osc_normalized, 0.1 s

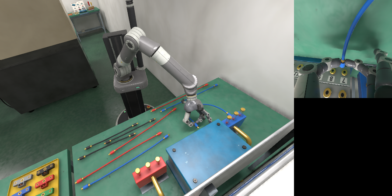R 593 414 55, 46 4 -89, -26 96 -9, 10, tips 0 -18 158, 30 99 175, 0 15 160, -30 94 176. Base. Camera 1047 119 811, -72 3 -70, 16 98 -12

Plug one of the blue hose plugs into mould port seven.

[0.055, 0.035, -0.012, -0.007, -0.008, 0.027, 1.00, 0.000, 0.000, 0.000, 0.000, 0.000, 0.000, 0.000, 0.000, 0.000, 0.000, 0.000, 0.000, 0.000, 0.000, 0.000]
